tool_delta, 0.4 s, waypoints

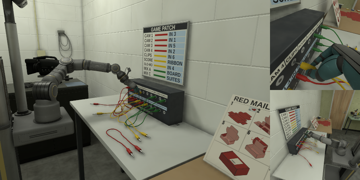R 22 310 1205, 46 80 38, 50 11 -86, 2, tips 14 29 105, 13 50 105, 5 38 53. Base. Camera 459, 0 24 97, 100 -1 0

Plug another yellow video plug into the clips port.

R512495509499501500498t504531484i507469483m500500499 B500500500
